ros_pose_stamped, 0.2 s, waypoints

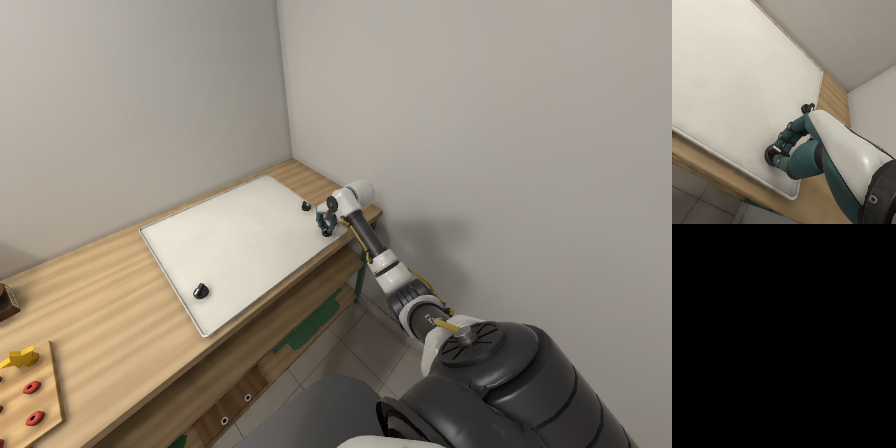R 560 -374 32, 0 0 -100, 97 23 0, 7, tips 15 37 124, 24 59 125, 7 58 126, -10 40 64, -22 40 57. Base. Head -36 41. Camera 91 -53 611, 57 -43 -70, -58 -81 4
pose: {position: {x: 0.5596, y: -0.3741, z: 0.0316}, orientation: {x: -0.622, y: -0.783, z: 0.001, w: 0.001}}
gripper: {position: 0.0068}
thumb: {thumb_x: 0.0155, thumb_y: 0.0366, thumb_z: 0.1242}
index: {index_x: 0.0238, index_y: 0.0589, index_z: 0.1252}
middle: {middle_x: 0.0067, middle_y: 0.0579, middle_z: 0.1256}
ring: {ring_x: -0.0097, ring_y: 0.0402, ring_z: 0.0640}
little: {little_x: -0.0216, little_y: 0.0395, little_z: 0.0574}
base: {forward: 0.0000, left: 0.0000, turn_left: 0.000}
head: {pan: -0.620, tilt: 0.723}

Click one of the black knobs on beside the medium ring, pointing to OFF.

pose: {position: {x: 0.5596, y: -0.3739, z: 0.0317}, orientation: {x: -0.622, y: -0.783, z: 0.001, w: 0.000}}
gripper: {position: 0.0000}
thumb: {thumb_x: 0.0182, thumb_y: 0.0646, thumb_z: 0.1116}
index: {index_x: 0.0212, index_y: 0.0464, index_z: 0.1204}
middle: {middle_x: 0.0051, middle_y: 0.0439, middle_z: 0.1186}
ring: {ring_x: -0.0097, ring_y: 0.0402, ring_z: 0.0612}
little: {little_x: -0.0205, little_y: 0.0405, little_z: 0.0550}
base: {forward: -0.0001, left: -0.0001, turn_left: 0.000}
